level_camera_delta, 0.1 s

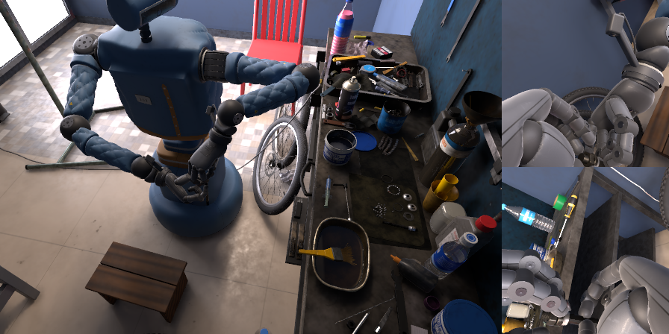R -135 789 590, 97 -3 23, 22 44 -87, 0, tips 17 36 107, 24 52 109, 6 45 63, -14 43 56. L -140 739 592, 0 100 1, 71 0 70, 24, tips 17 -27 123, 25 -67 125, 6 -67 125, -13 -40 67. Camera 876, 0 76 65, 100 0 0

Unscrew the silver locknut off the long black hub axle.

R500500500t506516493i499481481m500500500r500500500 L501501500499538500499t500499500i500500500m500500499r500500500
